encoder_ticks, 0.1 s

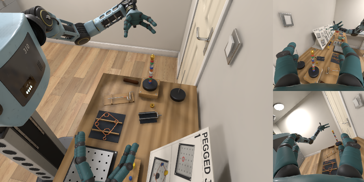R joints -10 50 17 110 -28 76 -139, 390 -232 309, 11 97 21, 88 1 -47, 112, tips 19 -66 131, 19 66 131, -19 66 131, -19 -66 131. L joints 18 45 15 88 -54 92 -154, 478 306 302, 24 -97 -7, -97 -24 0, 112, tips 19 66 131, 19 -66 131, -19 -66 131, -19 66 131. Torso joints 705. Base. Camera 457 -400 699, 1 65 -76, 100 0 1
1929,2613,2241,3302,1730,2913,470,112,19,-66,131,19,66,131,-19,66,131,-19,-66,131,2254,2559,2221,3046,1431,3094,299,112,19,66,131,19,-66,131,-19,-66,131,-19,66,131,705,0,0,2048

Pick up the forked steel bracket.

1927,2643,2226,3313,1703,2891,493,97,19,-54,131,19,54,131,-19,54,131,-19,-54,131,2253,2559,2221,3046,1431,3094,299,112,19,66,131,19,-66,131,-19,-66,131,-19,66,131,705,0,0,2048
